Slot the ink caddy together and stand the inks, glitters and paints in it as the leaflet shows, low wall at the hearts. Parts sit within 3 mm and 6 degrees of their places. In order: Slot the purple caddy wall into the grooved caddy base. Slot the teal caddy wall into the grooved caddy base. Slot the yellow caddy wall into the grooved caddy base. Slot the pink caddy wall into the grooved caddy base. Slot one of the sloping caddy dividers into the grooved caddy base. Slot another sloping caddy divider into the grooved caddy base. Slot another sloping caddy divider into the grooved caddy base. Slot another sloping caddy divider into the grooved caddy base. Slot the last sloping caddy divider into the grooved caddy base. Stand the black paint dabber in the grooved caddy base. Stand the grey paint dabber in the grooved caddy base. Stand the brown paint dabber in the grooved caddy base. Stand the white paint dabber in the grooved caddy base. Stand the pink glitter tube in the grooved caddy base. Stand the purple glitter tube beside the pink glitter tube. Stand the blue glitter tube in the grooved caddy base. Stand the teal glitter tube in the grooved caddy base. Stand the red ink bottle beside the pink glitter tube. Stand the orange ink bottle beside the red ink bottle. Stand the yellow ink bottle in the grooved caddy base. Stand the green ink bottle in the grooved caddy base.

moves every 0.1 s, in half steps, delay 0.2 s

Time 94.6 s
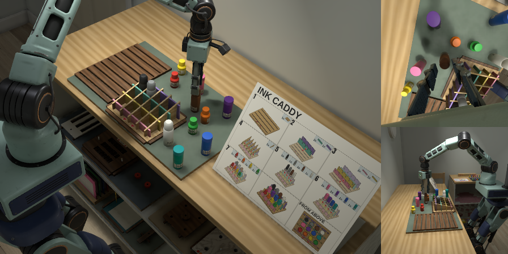C546 R518750544500600500480501402041e439643526

R500512500e501504503
hold
hold
R500500500502500501460
hold
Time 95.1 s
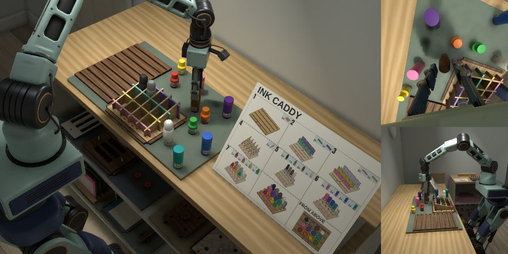C546 R518753544501600500480501402041e440645527

hold
hold
hold
hold
hold
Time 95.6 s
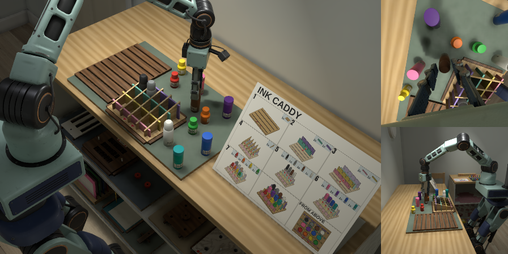C546 R518753544500600501479501402029e440644527

hold
R500494500
R500470500
R496442500
R484420498
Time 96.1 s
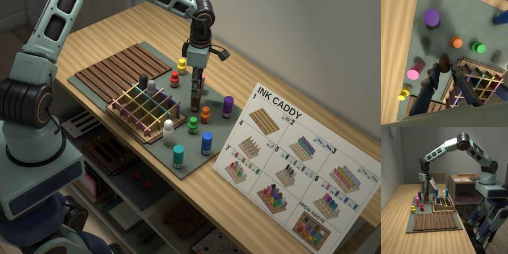C546 R518750544500600501480501402027e439643526

R468414494e455454477
R442428489
R421450487
R409474485
R408492484
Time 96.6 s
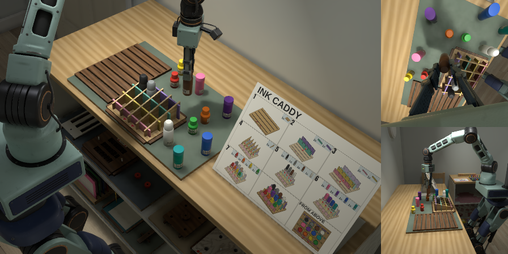C546 R506731542501600502480502402027e426630519

R424508486
R448516491e463492490
R474512496e481500499
hold
R500500500
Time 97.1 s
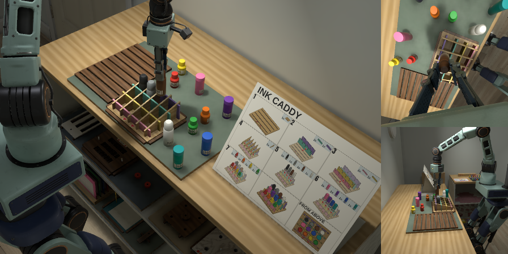C546 R488732539501600501480501402027e413623513

hold
hold
hold
R500504500
R498510499
R498518499
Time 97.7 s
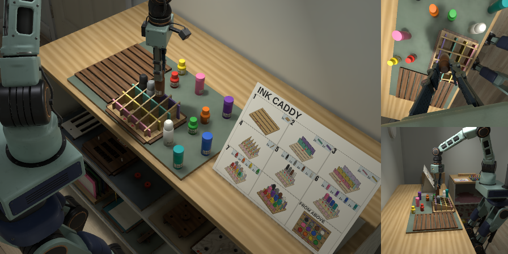C546 R488732539500600501480501402027e413623513

R501524498
R503536499
R500548500
R500554500
R500552500
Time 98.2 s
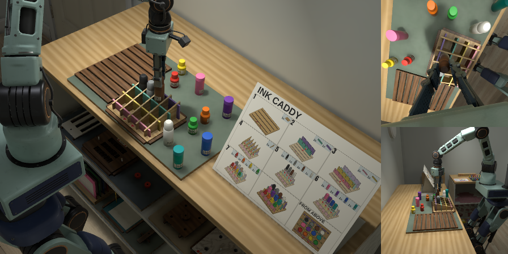C546 R488741539500600501480501402027e415626516

R500540500
R500522500
R500508500
hold
hold
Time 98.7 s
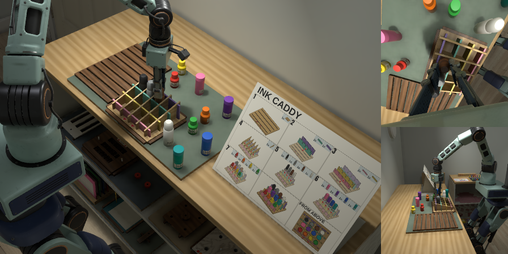C546 R488750539500600501480501402027e418630519

R500504500500500500510
R500504500500500500507
hold
hold
R500482500e489496496
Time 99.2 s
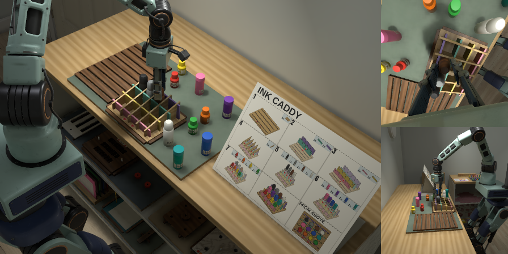C546 R488750539500600501479501402034e418630520

R500454500e480484484
R499426497e479470471
R503408493e479462460
R509418471e487462456
R514448439e501466458
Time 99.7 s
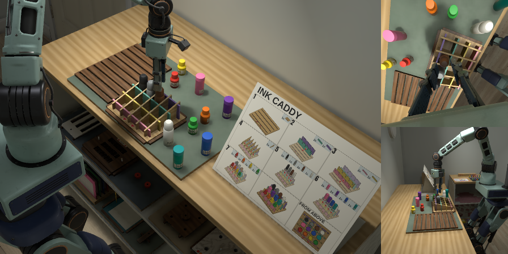C546 R488736538501600502480502402034e414624514

R520486418500500500506e513474464
R524520409
R521540410497500501506
R520548413
R517550425
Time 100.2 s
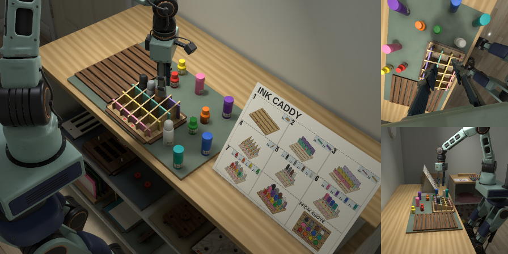C546 R493734517500600502480502402041e419618505

R514546445
R508532467
hold
R499502497
R500500500
